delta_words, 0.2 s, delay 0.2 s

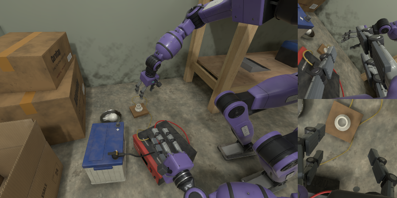R -7 592 814, -17 96 22, 81 1 59, 90. L 54 504 374, -41 0 91, 38 -91 17, 46. Camera 806, 2 63 78, 100 -3 0

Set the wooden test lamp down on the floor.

done
